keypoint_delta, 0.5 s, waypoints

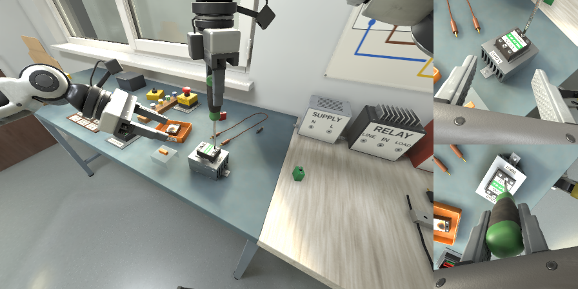R -4 149 323, 0 100 0, 32 0 -95, 29. L -138 234 324, 79 59 20, 24 0 -97, 64. Base. Head 6 42. Camera 398, 0 67 74, 100 0 0

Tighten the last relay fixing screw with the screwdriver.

R500500502476500457523500544 L500500500
